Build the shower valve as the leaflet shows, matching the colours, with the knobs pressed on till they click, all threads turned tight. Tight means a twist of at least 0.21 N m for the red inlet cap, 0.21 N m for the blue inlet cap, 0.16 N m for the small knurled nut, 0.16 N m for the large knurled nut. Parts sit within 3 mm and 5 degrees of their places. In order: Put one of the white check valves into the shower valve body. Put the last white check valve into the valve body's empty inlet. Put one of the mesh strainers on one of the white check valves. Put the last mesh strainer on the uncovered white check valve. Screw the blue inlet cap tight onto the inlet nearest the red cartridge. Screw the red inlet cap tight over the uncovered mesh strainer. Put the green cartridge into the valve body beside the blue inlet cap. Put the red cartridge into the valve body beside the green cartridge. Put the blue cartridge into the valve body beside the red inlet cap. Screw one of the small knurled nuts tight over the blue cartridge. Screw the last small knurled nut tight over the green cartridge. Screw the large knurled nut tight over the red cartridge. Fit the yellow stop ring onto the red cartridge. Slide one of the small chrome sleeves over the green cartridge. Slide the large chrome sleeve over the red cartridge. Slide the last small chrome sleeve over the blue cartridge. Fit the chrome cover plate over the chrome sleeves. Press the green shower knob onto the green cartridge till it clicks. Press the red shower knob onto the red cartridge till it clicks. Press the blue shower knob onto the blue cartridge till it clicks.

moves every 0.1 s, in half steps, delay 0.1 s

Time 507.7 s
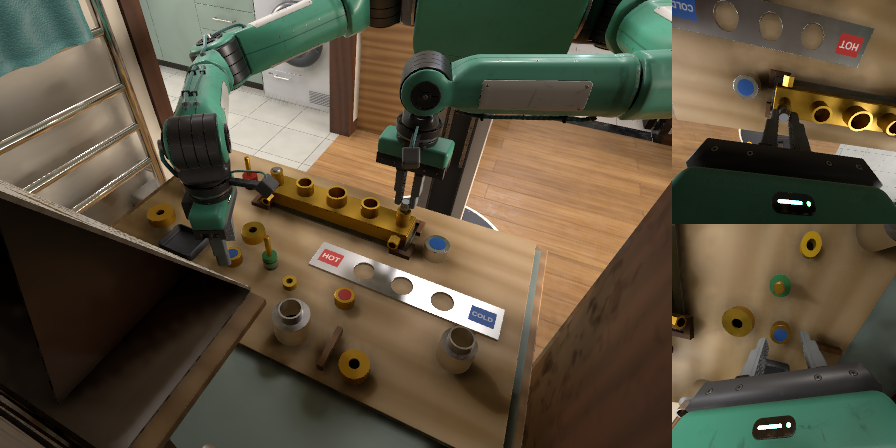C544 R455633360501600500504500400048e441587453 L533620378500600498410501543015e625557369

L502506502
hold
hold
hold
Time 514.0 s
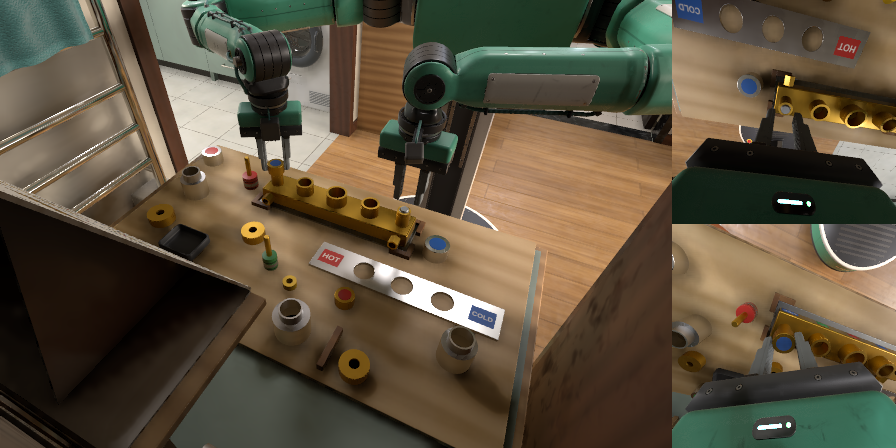C544 R471623407499600500599501510032e428579489 L533616377501600500409501542026e625555369

hold
hold
R502502500
R502506500500506500500
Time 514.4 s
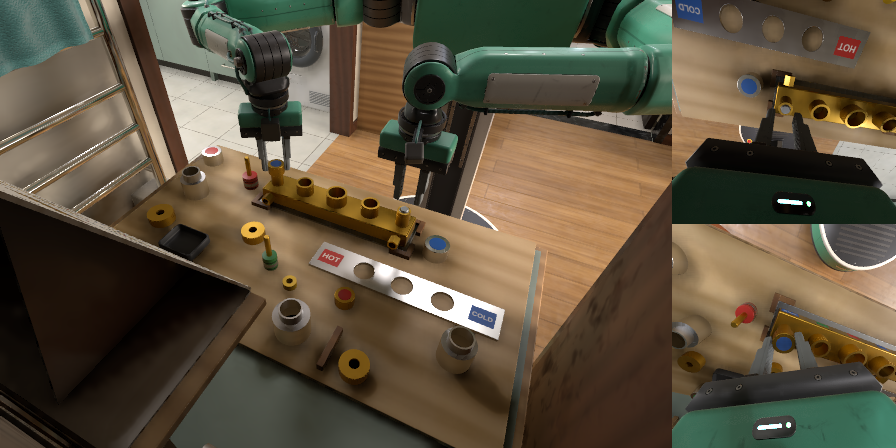C544 R471623407499600500599501510032e428579489 L533616377501600500409501542026e625555369

R502504502500538500500
R502500502500572500500
R502500502500592500500
R502500502500604500500e501496494
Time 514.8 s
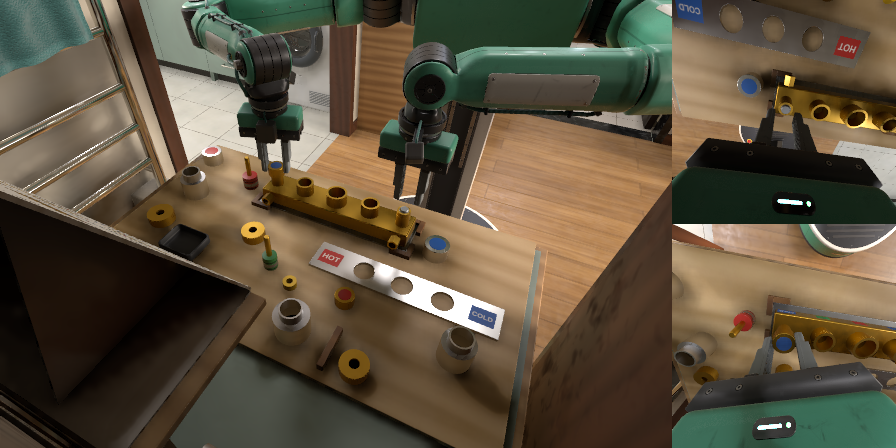C544 R471624407500600500596500472032e428579490 L533616377501600500409501542026e625555369

R502500502500608500500
R502500502500608500500
R502500502502608500500
R502500502502608500500
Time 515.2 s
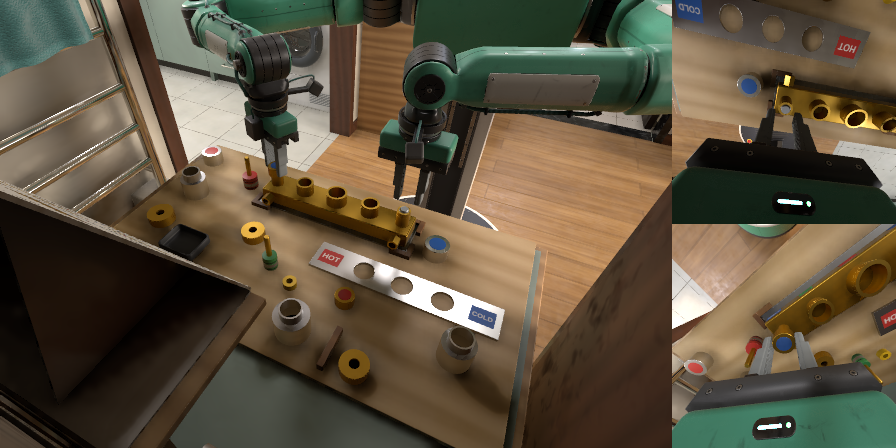C544 R471624407500600499545499411032e428579490 L533616377501600500409501542026e625555369

R502500502500608500500
R502500502500608500500
R502500502502610500500
R502500502500608500500
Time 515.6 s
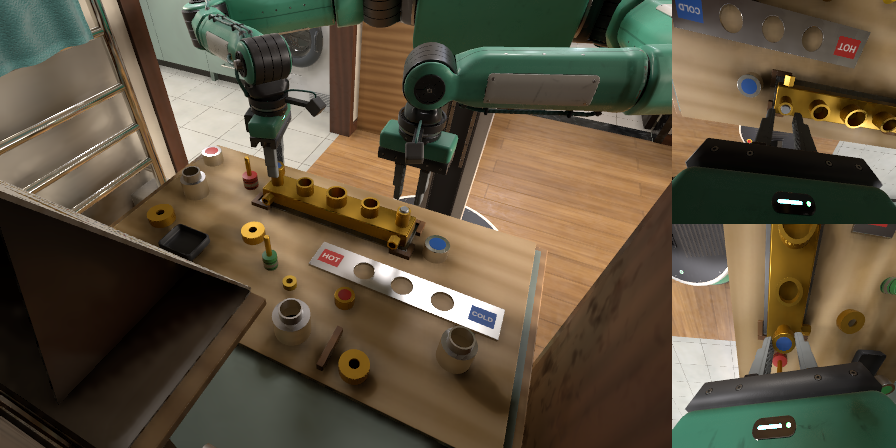C544 R471624407500600499464499407032e428580489 L533616377501600500409501542026e625555369

R502500502500608500500e501502496
R502500502500608498500
R502500502500608500500
R502500502500608500500
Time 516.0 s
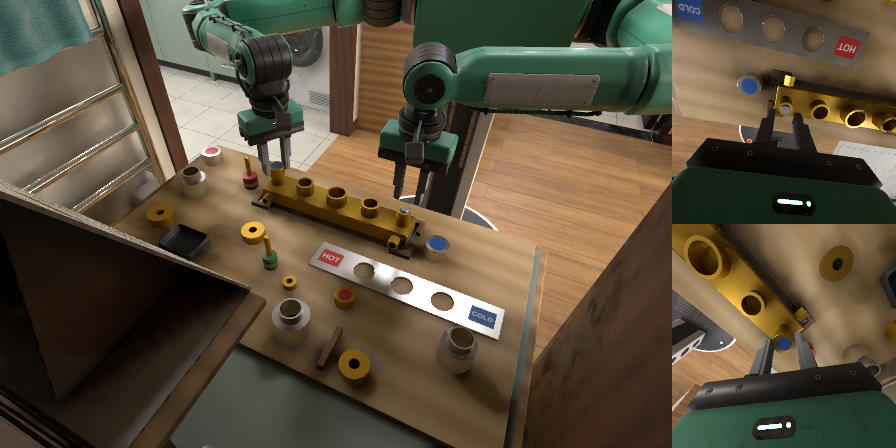C544 R471624407499600500407499464032e428581489 L533616377501600500409501542026e625555369

R502500502500608500500e501502496
R502500502498608500500
R502500502498608500500
R502500502500608500500
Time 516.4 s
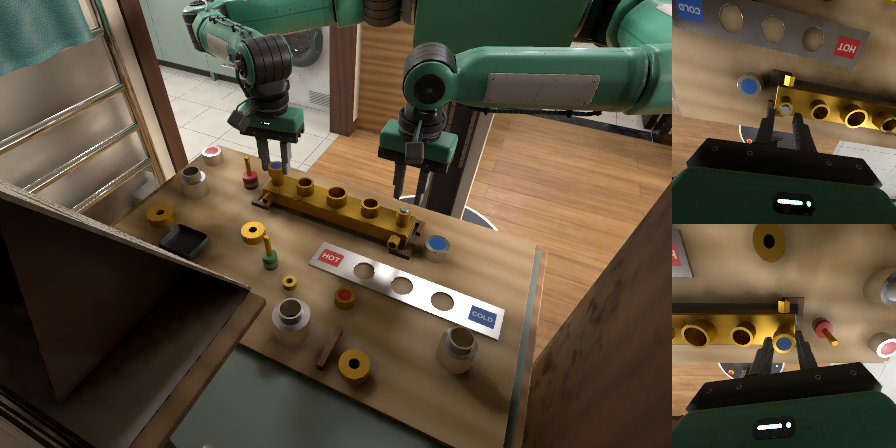C544 R471624407499600499411500545032e428581489 L533616377501600500409501542026e625555369

R502500502500608500500
R502500502500608500500e501500494
R502500502500608500500
R502500502500606500500
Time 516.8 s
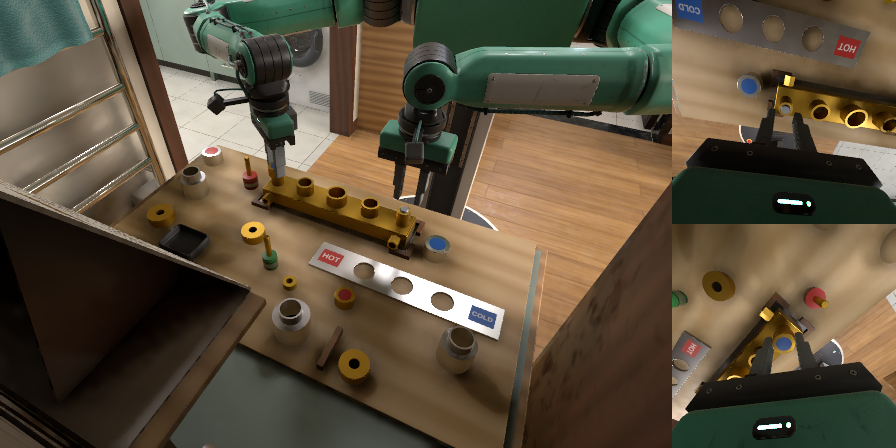C544 R471624407499600500474500596032e428582489 L533616377501600500409501542026e625555369

R502500502500598500500
R502500502500586500500
R502500502500552500500
hold
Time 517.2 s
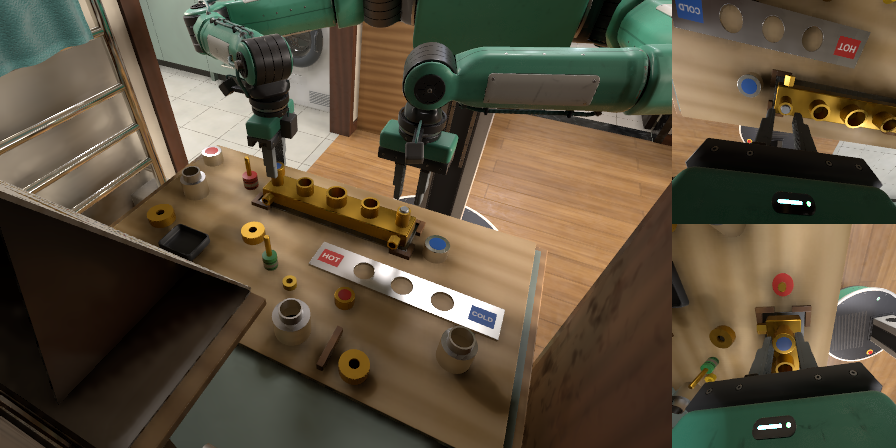C544 R471624407499600499541501591032e429583489 L533616377501600500409501542026e625555369

hold
hold
R502500502502460500511
R502500502502420502500
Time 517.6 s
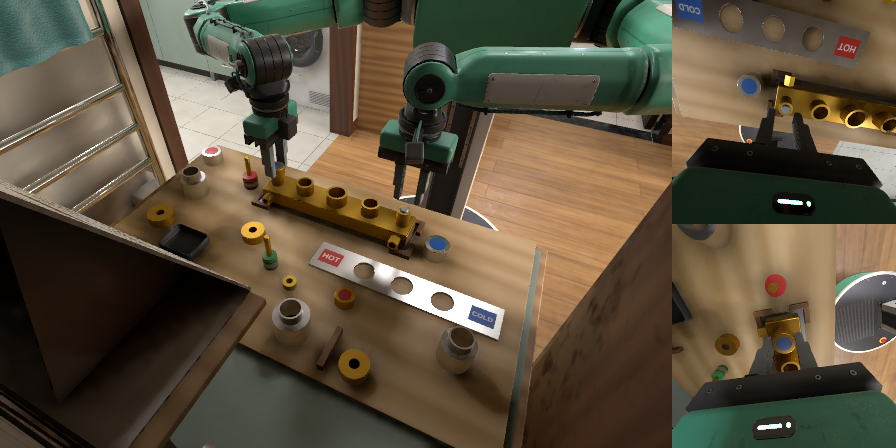C544 R471624407499600499540501592032e429583489 L533616377501600500409501542026e625555369

R502500502502400502500
R502498502502390500500e498490498
R502496500502386500500
R502496500500386502500
